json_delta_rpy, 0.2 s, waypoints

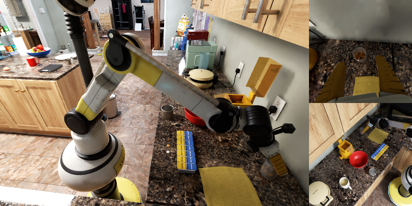R 795 -71 116, 54 16 -83, 29 -96 0, 92. Camera 400 -487 627, -10 83 -55, 99 11 -1

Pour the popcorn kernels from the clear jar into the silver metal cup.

{"arm": {"position": {"x": 0.0, "y": 0.2, "z": 0.1}, "rotation": {"roll": -0.1, "pitch": 0.0, "yaw": 0.0}}}
